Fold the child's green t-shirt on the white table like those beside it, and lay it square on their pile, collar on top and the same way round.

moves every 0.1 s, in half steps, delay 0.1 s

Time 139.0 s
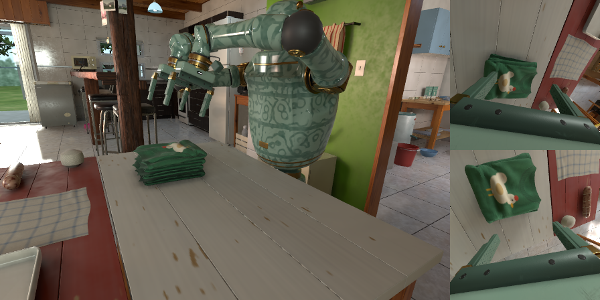C517 R446527479471594482420466451109e449509551 L470527439470594482420466451110e542477403

R491516487e501500496 L484516499
R487522481500500500484e503506490 L475522499500500500484
R482530476 L469530499
R479534473500500500484 L465536500500500500484
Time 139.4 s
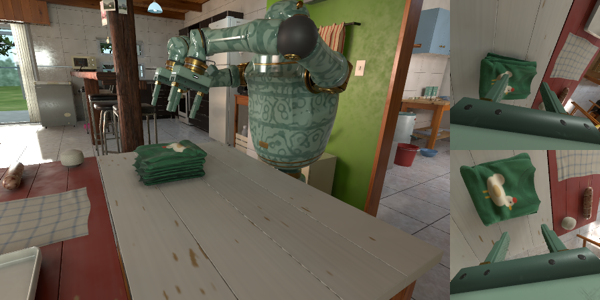C517 R444531476471594482419466451062e450510550 L466531438471594482420466451063e539480405

R478538470 L461540499
R476540468499500502485 L459540496500500500484
R476542468 L461542497
R478544468498500501484 L461544497499500502485
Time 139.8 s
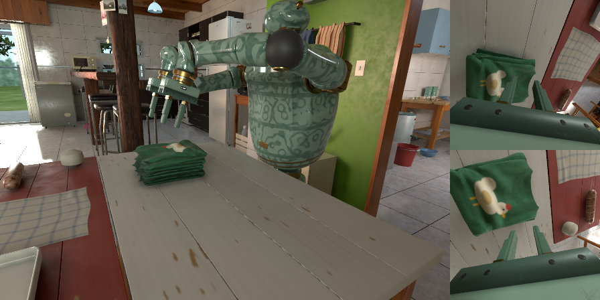C517 R438539469471594483419466451031e453517544 L457539438471594483419467451031e533487408

R479544473 L465544498
R480540477500502500484 L470540497500500500484
R484536483 L476536497
R488534486499500502500 L482534497
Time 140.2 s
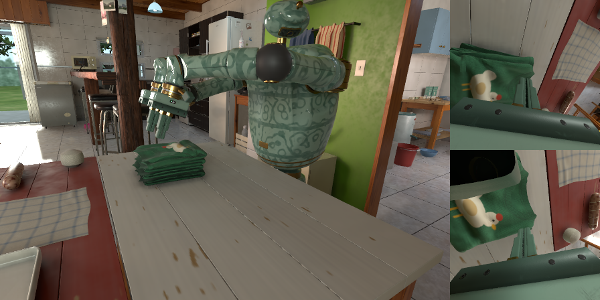C517 R433549463471594483419467452000e457524539 L449549437472594483419467451000e528494412

R490532491 L489532497
R493530494 L492530498
R495532496 L495532496
R494532498 L495532496
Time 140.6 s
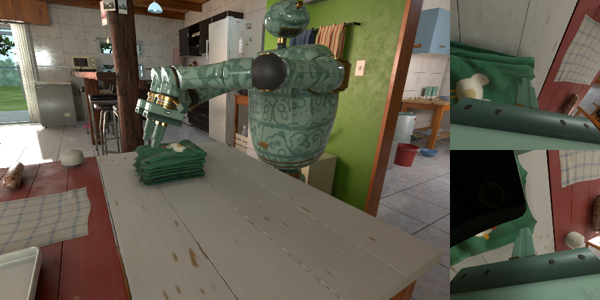C517 R431555460471594483419466452000e459527537 L446555436472594483419467451000e526499414

R496528499 L497530497
R498524499 L498524499
R498518499 L500518500
R500512500 L498512499
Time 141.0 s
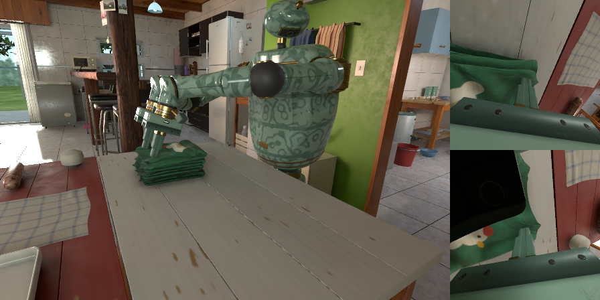C517 R430563459471594483419466452000e460530537 L445563435471594483419466451000e526503415

R500506500
hold
hold
R500500500 L500500500
R498500499 L498500499
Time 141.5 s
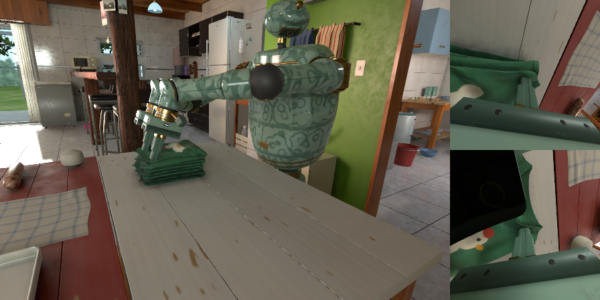C517 R430565459471594483419466452000e460531537 L444565435471594482419466451000e526504415

R497500497 L497500497
R495500496 L495500496
R493502496 L495502496
R493502496 L493502496
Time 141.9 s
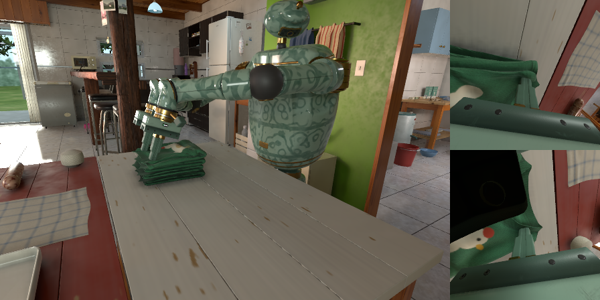C517 R429565459471594483419466452000e460531537 L443565434471594483419466451000e525504416

R493500496 L493500496499500502500
R493500496 L495500496
L497500497
R498502499 L496500499
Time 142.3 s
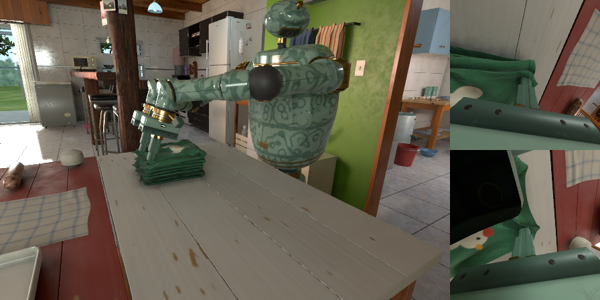C517 R427565458471594483419466452000e461530536 L442565433471594482420466451000e525505417

R498502499
hold
hold
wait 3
R500494500 L500494500
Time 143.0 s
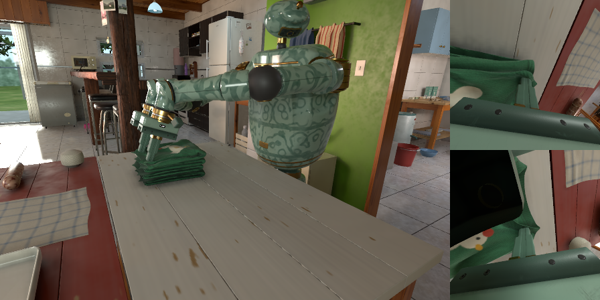C517 R427565458471594483419466452000e461530535 L442565433470594482420466452000e525505417

R500486500 L500486500
R500476500498498499500 L500476500
R500468500 L500468500
R501464502 L502464501
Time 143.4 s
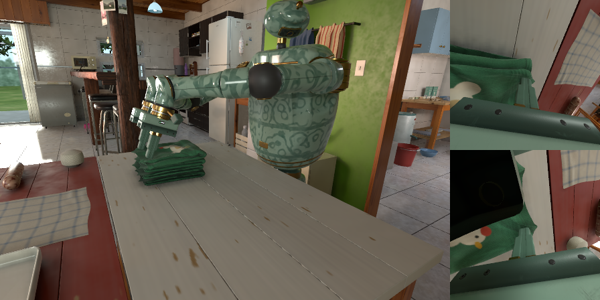C517 R427561458471594482420466451000e460529535 L441562433470594482420466452000e525504417

R501462502500500500514 L502462499500502500514
R503460503 L506462500501502498500
R506460508501500498522 L510460501501500498525
R509456517503500497500e495486503 L518456501501500498500e509466490
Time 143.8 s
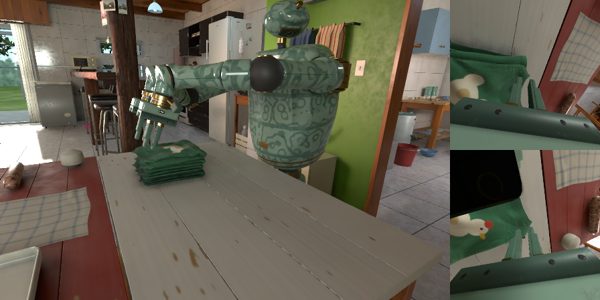C517 R427554458471594482420466451014e459525535 L442554433471594483419466452014e525499416

R514452523503500497513 L527450500501500496514
R519448527 L535448500
R519446533501500498514 L540446499503500497514
R522444538501500496500 L544444499
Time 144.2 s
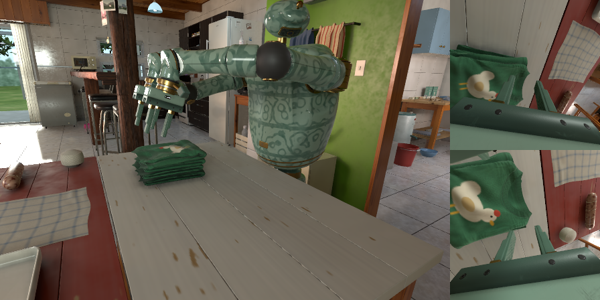C517 R430543463473595483419468451053e457521537 L449543433472595484419468452054e528492412

R523444540503500497514 L546444499501500496513
R525446541503500497500 L546446499501500496500
R523448540503500497514 L546448499501500496514
R522452538e482440538 L546452501
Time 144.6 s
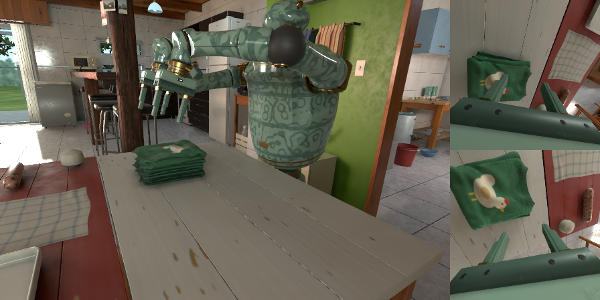C517 R435531472475595484419470450081e452513544 L459531433474595485418470451081e535484407

R521456535501502496513e485440537 L542456500503500497514
R520462531 L537462501
R517470526503500497514 L530470499501500496514
R511478518503500497500 L521478500
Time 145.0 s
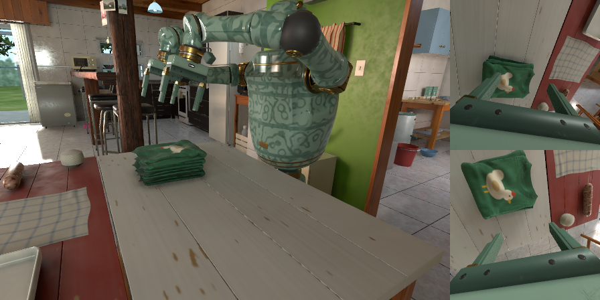C517 R439522479476596485418472451108e448502552 L467522433476596486417472451109e541478404

R507486512501500496500 L515486500501500496500
L508492500
hold
R502498501
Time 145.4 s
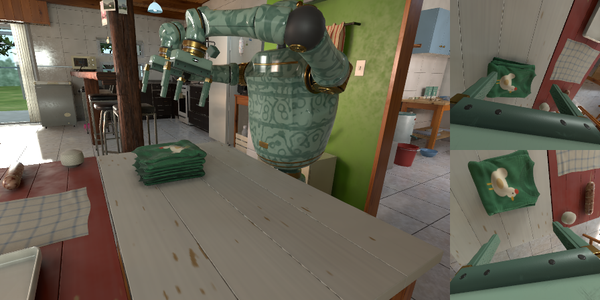C517 R440520482478596486417474450110e448498555 L470520433478597487417474451110e543475404

R502498501
hold
hold
hold
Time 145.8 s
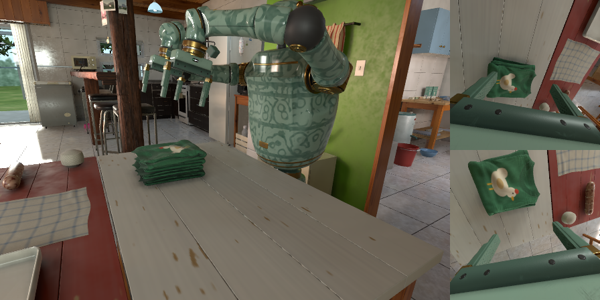C517 R441520482478597486417474450110e448498554 L470520433478597487417474451110e543475404

hold
hold
hold
hold
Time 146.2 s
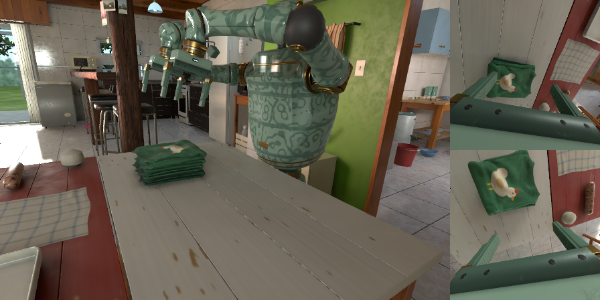C517 R441520482478597486417474450110e448498554 L470520433478597487417474451110e543475404

done
